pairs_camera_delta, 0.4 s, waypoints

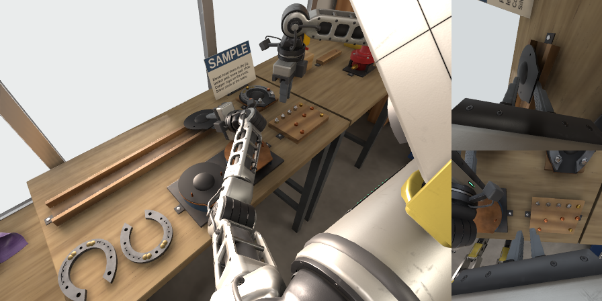R 177 -162 721, 6 70 71, 53 -63 57, 14. L -45 -101 834, -57 -11 81, 38 85 37, 30. Base. Camera 582, -6 -69 -72

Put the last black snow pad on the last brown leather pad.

L: position x=+2 y=+4 z=+1 rotation rx=+0.1 ry=+0.1 rz=+0.1 | base forward=+0 left=+0 turn_left=+0.0
